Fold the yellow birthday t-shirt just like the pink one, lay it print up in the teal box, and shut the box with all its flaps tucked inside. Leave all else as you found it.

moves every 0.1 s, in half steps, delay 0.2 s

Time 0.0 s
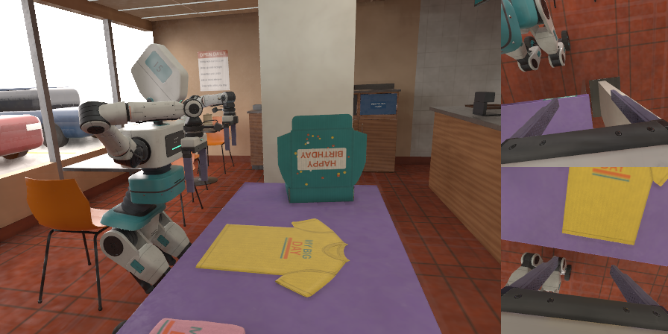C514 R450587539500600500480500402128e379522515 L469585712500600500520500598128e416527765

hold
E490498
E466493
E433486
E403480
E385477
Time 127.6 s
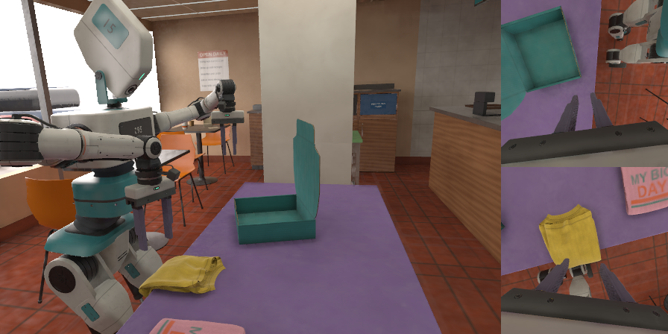C514 R428606469500600500441500419075e391524407 L472571598500600500400500502030e440529659

B439500500
B442500499
B448500499
B455500500
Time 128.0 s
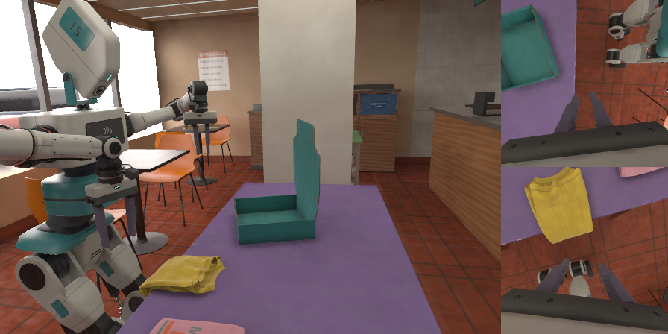C514 R397606475500600500441500419075e356524414 L441571604500600500400500502030e405529666

B464500500
B475500500
B486500500
hold
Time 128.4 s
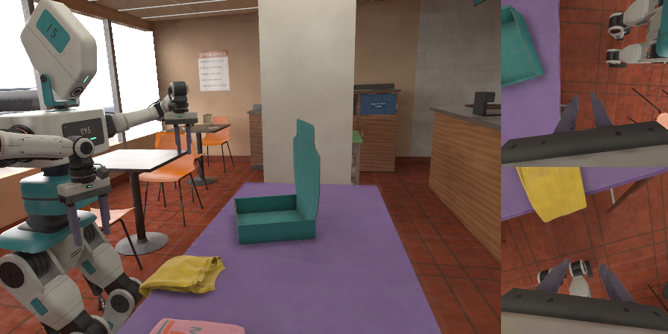C514 R381606478500600500441500419075e342524417 L425571607500600500400501502030e391529669

hold
B500500500
R501500502
R499502509504502499500
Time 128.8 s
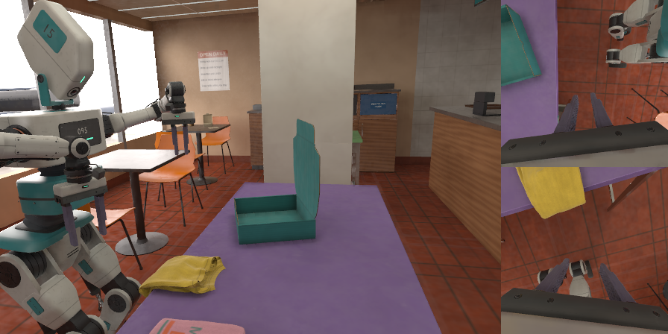C514 R379606479500600500441500419075e339524417 L424571608500600500400500502030e388529669

R500506519508504500500
R500510527513508500500
R499512538517510501500
R499514551521514502500
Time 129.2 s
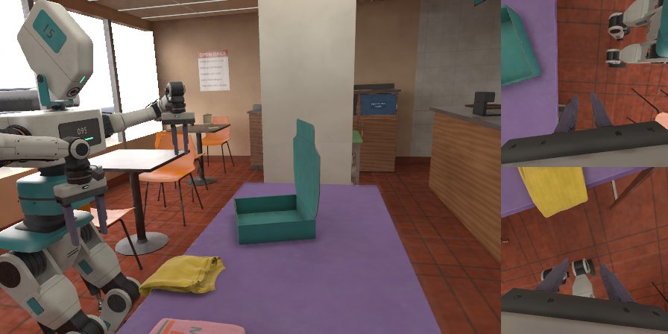C514 R379607483500600505438504421075e339525417 L423571608500600500400500502030e388529669

R499514559526516503500e501528496
R502510566530520503500e501534498
R501508573535524506500e496532495
R501504579538526507500e497536497
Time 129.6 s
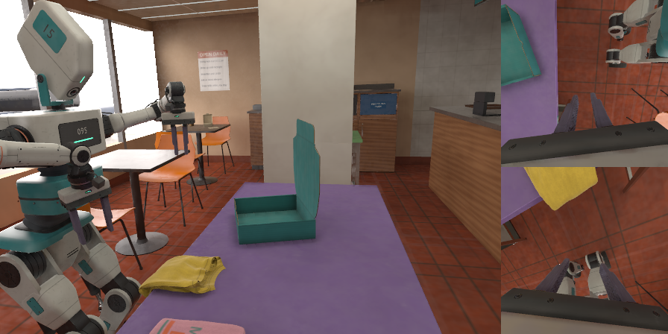C514 R379610496500597524429517432075e340530417 L423571608500600500400500502030e388529669

R504498582540530509500e495540497
R507492584543536512500e493538496
R513484582546538515500e489538497
R518478578549542516500e485542498
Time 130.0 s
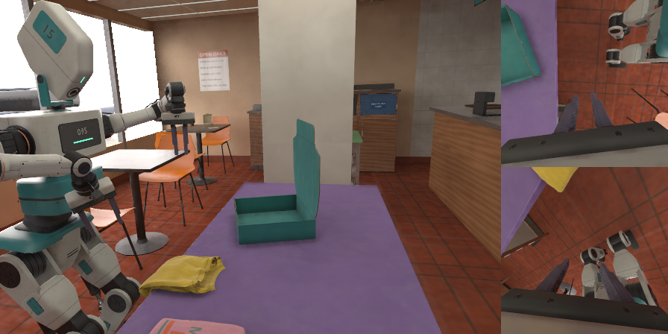C514 R380610514502586552414528458075e339538416 L423571608500600500400500502030e388529669

R524472572550546518500e480544498
R530466564551546522500e480542498
R537462552551548524500e479538498
R545460537552552526500e470540497
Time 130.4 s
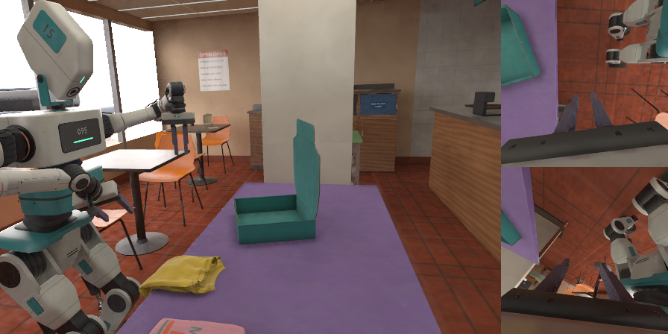C514 R384605528511566575403524493075e337545416 L423571608500600500400500502030e388529669

R548460521552552528500e466542500
R554464504552552528500e466536500
R558468491553554530500e469532501
R559470480553554530500e471534502
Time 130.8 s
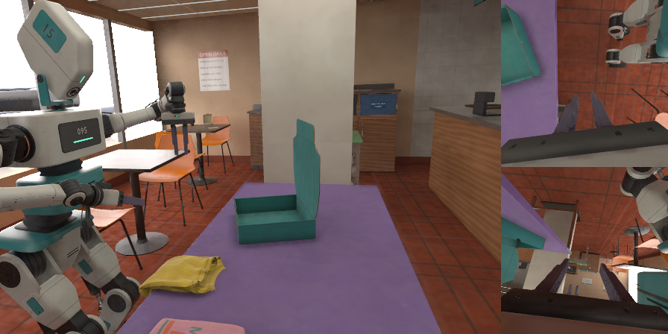C514 R396596535536534587409493541075e330555416 L423571608500600500400500502030e388529669

R559472467555552529500e472534504
R559480455552552528500e475534508
R558482451554550527500e478540511
R558490445557552529500e484546515
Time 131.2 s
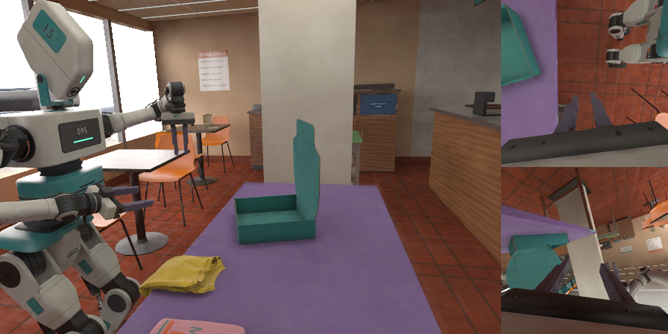C514 R407590529561514578433457560075e326561416 L423571608500600500400500502030e388529669

R554500437558552526500e485550519
R547512429554552527500e484550522
R537528422551552528500e480550523
R523542418544552526500e476546524
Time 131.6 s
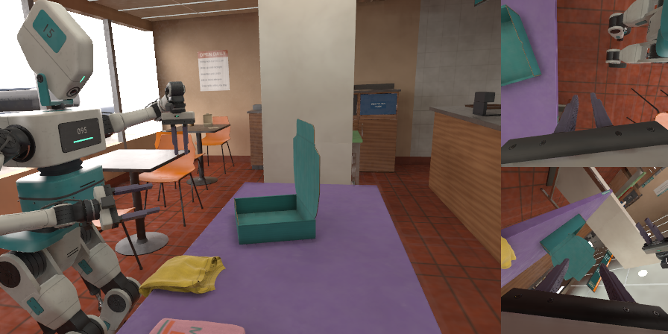C514 R420589516586501552470420552075e321570420 L423571608500600500400500502030e388529669

R512552417539550526500e476540524
R501560420535546525500e473536523
R490562428530542522500e473534523
R485558436525538522500e477528520
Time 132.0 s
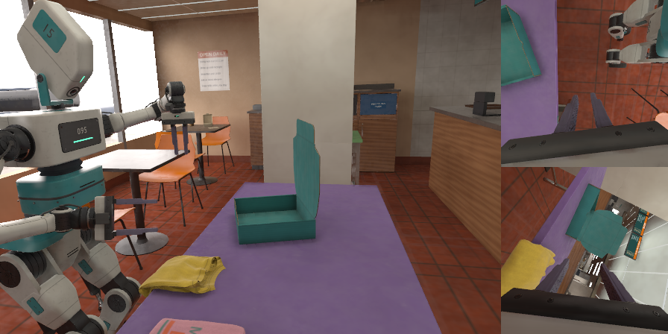C514 R424599497598509517504404527075e316580424 L423571608500600500400500502030e388529669

R481554443520534519500e479524519
R477548453517530516500e480520517
R478542461512526513500e483516514
R481532472509518510500e489512512
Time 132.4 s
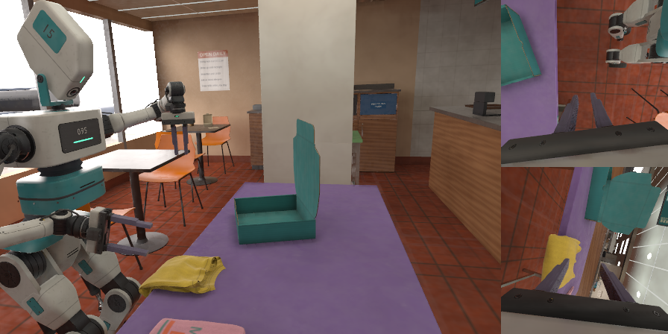C514 R419613482596525490525403502075e309586429 L423571608500600500400500502030e388529669

R486522481506512506500e492506507
R493510490504506505500e495504506
R499502496501502502500e499502502
Re502502501
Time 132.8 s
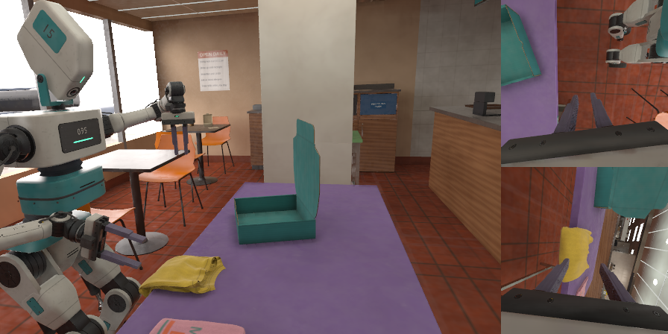C514 R416619478594531483530405494075e307588431 L423571608500600500400500502030e388529669

R501500502
hold
R500506500500500500505
R500528500499500498500
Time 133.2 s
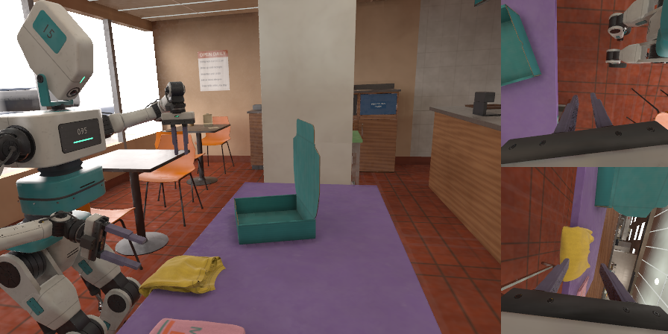C514 R416619477593531482530405494075e307588431 L423571608500600500400500502030e388529669

R502546499498500494511
R504548499500500494500
R504542499500500494506
R504532499498500494500
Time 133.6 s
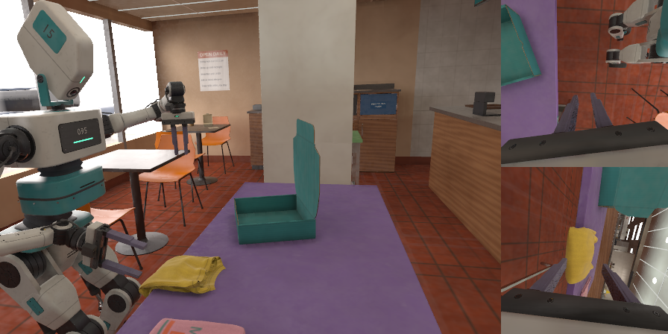C514 R417626477594528482528404495086e306590433 L423571608500600500400500502030e388529669

R508524500499500496500
R514518498499500496500
R522512495
R526510496
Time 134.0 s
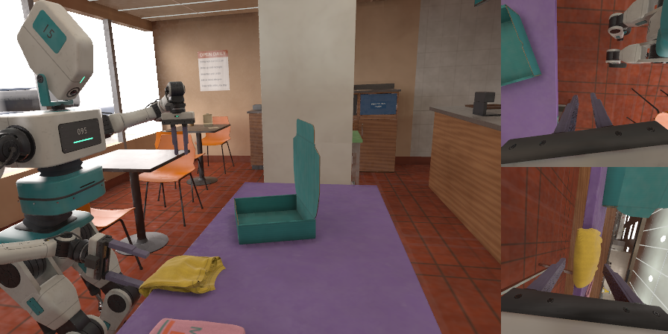C514 R418632477595524482524403495092e306593436 L423571608500600500400500502030e388529669

R528506496499500498500
R525502494
R524498495
R522500495
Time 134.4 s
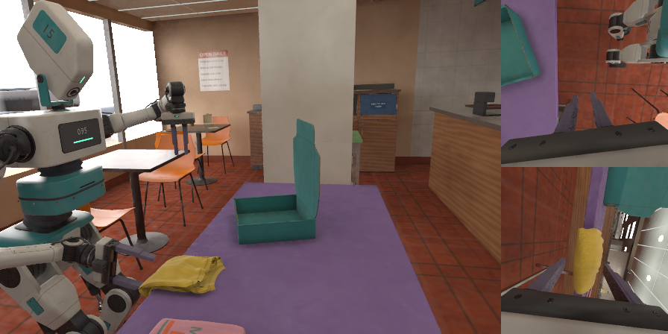C514 R424634476596522481522402496092e308596438 L423571608500600500400500502030e388529669

R520498496
R518496497
R514498498
R508500498
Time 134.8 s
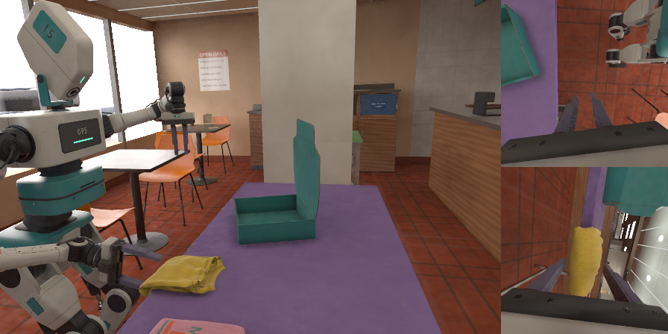C514 R429634475596522481522402496092e311597439 L423571608500600500400500502030e388529669

hold
hold
R500496500500500500495e505494494
R500494500
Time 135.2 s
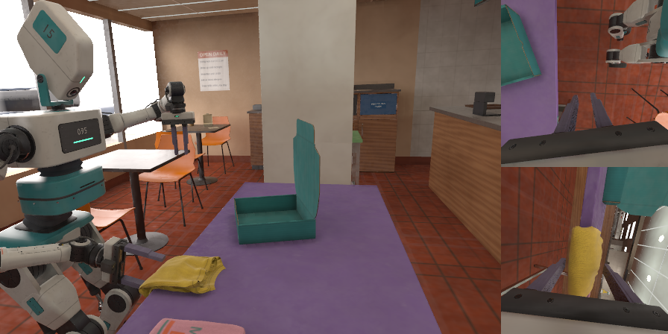C514 R430634475596522481522403496092e312597439 L423571608500600500400500502030e388529669

R500494500501500502500
R498494501501500504500
R498494501
R498496501501500502495
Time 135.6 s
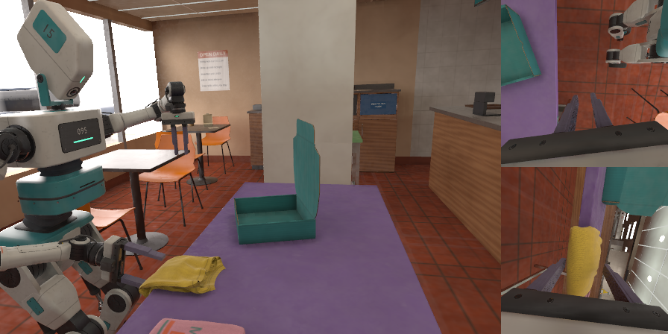C514 R430632475595523481523403496088e313596438 L423571608500600500400500502030e388529669

R500496500501500502500
R500496500501500502495
R500498500501500502500
R500500500501500502495
